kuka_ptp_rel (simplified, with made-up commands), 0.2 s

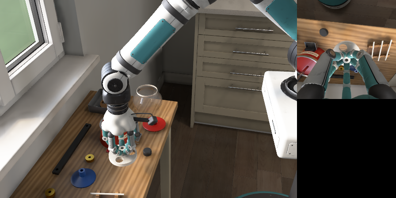R joints -15 37 99 0 43 -19, 595 140 102, 0 0 -100, 83 56 0, 15, tips 0 -15 146, 14 -5 146, 9 13 146, -9 13 146, -14 -4 145. Torso joints 654. Base. Camera 384 862 801, 14 -81 -57, -99 -14 -4

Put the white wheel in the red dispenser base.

PTP_REL {A1 1.26, A2 -4.10, A3 -0.58, A4 -0.01, A5 4.70, A6 -1.25}
GRIP(0.7)
